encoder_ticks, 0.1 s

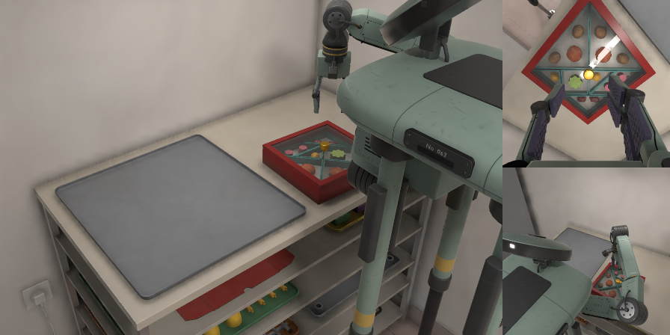R joints 92 111 -57 121 -54 105 -94, 528 -131 216, 0 0 -100, 72 69 0, 60. Torso joints 587. Base. Camera -383 793 868, 67 -49 -55, -59 -81 -1
3090,3310,1398,3423,1429,3238,981,60,587,0,0,2048

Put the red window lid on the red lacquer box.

done
